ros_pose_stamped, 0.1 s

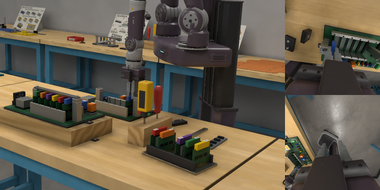R 156 -478 1128, 0 0 -100, -75 -66 0, 40. L 272 64 956, 1 1 -100, 66 -75 0, 11. Base. Camera 624 1849 1415, -21 -95 -24, -98 21 4
right_pose: {position: {x: 0.1556, y: -0.4776, z: 1.1285}, orientation: {x: -0.912, y: 0.411, z: -0.001, w: 0.002}}
right_gripper: {position: 0.0398}
left_pose: {position: {x: 0.2723, y: 0.0636, z: 0.9556}, orientation: {x: -0.935, y: -0.353, z: -0.008, w: 0.002}}
left_gripper: {position: 0.0109}
base: {forward: 0.0000, left: 0.0000, turn_left: 0.000}

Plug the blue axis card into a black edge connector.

right_pose: {position: {x: 0.1558, y: -0.4775, z: 1.1285}, orientation: {x: -0.912, y: 0.411, z: -0.001, w: 0.001}}
left_pose: {position: {x: 0.2716, y: 0.0637, z: 0.9478}, orientation: {x: -0.936, y: -0.353, z: -0.006, w: 0.002}}
left_gripper: {position: 0.0000}
base: {forward: 0.0000, left: -0.0001, turn_left: 0.000}
